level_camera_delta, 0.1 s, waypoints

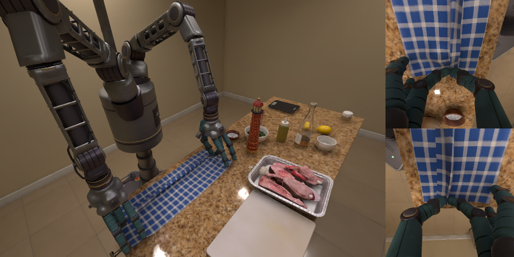R -360 739 460, 2 100 -3, 70 -3 -71, 0, tips 0 -25 230, 37 128 230, 0 3 232, -37 128 230. L 78 737 884, 4 100 -3, -70 5 71, 0, tips 0 17 231, 37 -129 230, 0 -10 235, -37 -128 231. Camera 1679, -3 53 84, 100 6 0

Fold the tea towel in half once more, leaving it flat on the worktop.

R494504505500500500547t500485502i500530481m500534503r500531481 L495504505499500500561t500531501i500467479m500465500r500466478
